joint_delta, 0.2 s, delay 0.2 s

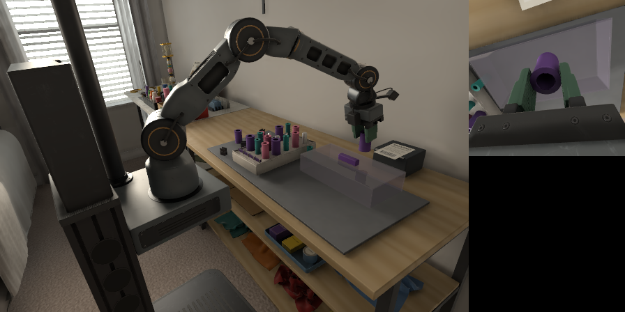R joints 26 42 76 4 49 -17, 599 -250 169, 23 -5 -97, -19 -98 1, 35. Torso joints 480. Base. Camera -175 -673 510, 50 75 -43, 81 -59 -8

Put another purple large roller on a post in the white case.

R401461574489463559494 B500500500
